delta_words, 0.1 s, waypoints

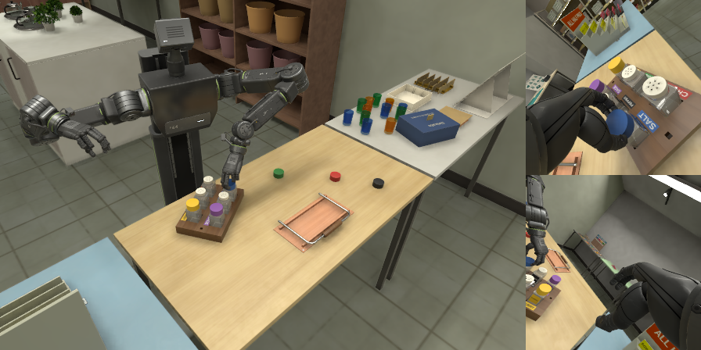R -470 616 894, 47 87 -18, 81 -50 -31, 55, tips 12 6 104, 20 73 105, 5 73 105, -8 34 55, -18 33 50. L -105 864 1061, 1 100 1, 38 -1 93, 38, tips 12 -15 104, 20 -66 105, 4 -65 105, -8 -34 49, -18 -34 45. Base. Camera 970, 1 61 79, 100 -2 0

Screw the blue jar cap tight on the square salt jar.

R near 1 tipaway 0 close 1t500500500i500500500m500501500r500500499l500500500 L down 5 cw 17 tipleft 1 close 15t502484497i498511498m501509498r500500500l500500498 B500500500
